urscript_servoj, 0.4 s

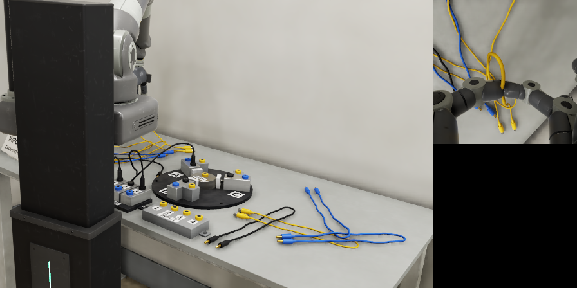R joints -19 59 13 68 -22 59 -4, 684 340 160, 1 12 -99, 95 31 5, 0, tips 0 -12 156, 30 97 176, 0 5 159, -30 94 176. Torso joints 878. Base. Camera -954 -729 636, 88 37 -30, 41 -91 6
servoj([-0.3312, 1.0272, 0.2263, 1.1850, -0.3875, 1.0237, -0.0779])
rq_move(255)
set_thumb([0.000, -0.012, 0.156])
set_index([0.030, 0.097, 0.176])
set_middle([0.000, 0.005, 0.159])
set_ring([-0.030, 0.094, 0.176])
set_torso([0.878])
set_base([0.000, 0.000, 0.0000])

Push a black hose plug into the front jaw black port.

servoj([-0.1901, 0.9115, 0.3244, 1.1976, -0.3143, 1.1809, -0.2465])
set_thumb([0.000, 0.002, 0.148])
set_index([0.030, 0.095, 0.176])
set_middle([0.000, -0.019, 0.140])
set_ring([-0.030, 0.095, 0.176])
